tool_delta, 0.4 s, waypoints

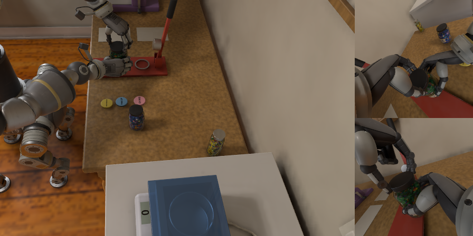R -155 736 829, 3 45 89, 100 0 -3, 58, tips 12 5 104, 17 75 105, 3 76 105, -11 73 102, -23 72 92. L -150 678 830, 0 100 1, -92 0 39, 47, tips 13 -5 105, 20 -65 105, 5 -65 105, -8 -35 47, -18 -35 43. Camera 835, 7 79 61, 100 -9 0

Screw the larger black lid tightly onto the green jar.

R501500499500500500485t505539491i499480499m500487499r501495499 L503502502499501586485t502462491i498520495m500518494r500501501l501501501
